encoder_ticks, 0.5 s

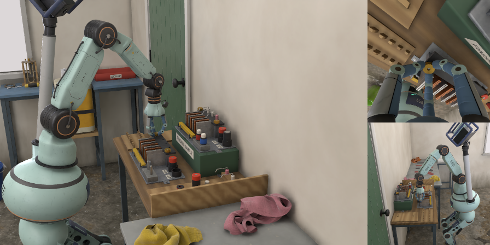R joints -22 17 112 -5 42 108, 390 164 88, 0 1 -100, 13 -99 -1, 19, tips 0 -17 146, 15 8 146, -16 9 146. Torso joints 214. Base. Camera -87 -1645 782, 31 89 -33, 94 -33 -1
1799,2237,3324,1990,2525,3272,19,0,-17,146,15,8,146,-16,9,146,214,0,0,2048

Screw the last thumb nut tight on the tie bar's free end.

1799,2235,3328,1988,2523,3942,5,0,-6,141,2,4,140,-5,0,140,214,0,0,2048
